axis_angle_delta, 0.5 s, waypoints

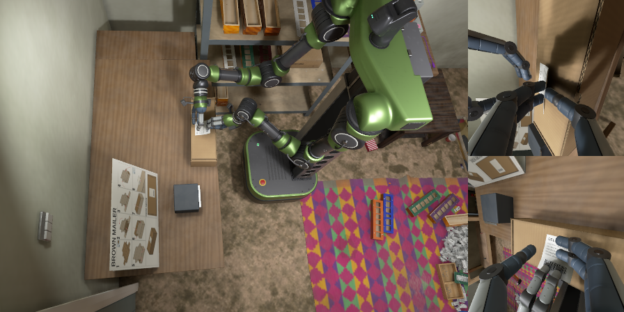R 594 5 947, 11 51 -85, 15 -86 -49, 30, tips 0 -24 145, 12 23 146, -12 22 146. L 535 4 919, 82 -3 -57, -57 3 -82, 0, tips 0 5 145, 12 -8 147, -12 -8 146. Base. Camera 670 624 2367, -15 -30 -94, -99 9 13

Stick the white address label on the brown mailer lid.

right position: -0.3 1.2 -3.2; rotation: -0.20 -0.38 0.90 0.5; gripper: 2.9; thumb: 0.0 0.1 0.0; index: 0.0 0.0 0.0; middle: 0.0 0.0 0.0
left position: 0.0 0.0 0.0; rotation: 0.03 0.91 -0.42 0.1; thumb: 0.0 -0.8 -0.3; index: 0.0 0.7 -0.4; middle: 0.0 0.9 -0.4
base: 0.0 0.0 0.0
